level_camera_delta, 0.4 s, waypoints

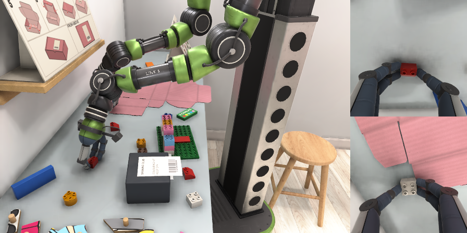R -271 507 953, -2 100 0, 96 2 -27, 28, tips 0 -22 146, 12 23 146, -12 23 146. L -235 513 604, -16 99 5, -26 0 -96, 30, tips 0 23 145, 12 -24 146, -12 -23 147. Base. Camera 1281, 2 50 86, 100 -3 0

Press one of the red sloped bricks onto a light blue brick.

R500500500500500500485t500503499i500497499m500497499 L501501500500500500512t500507500i500493500m500493499
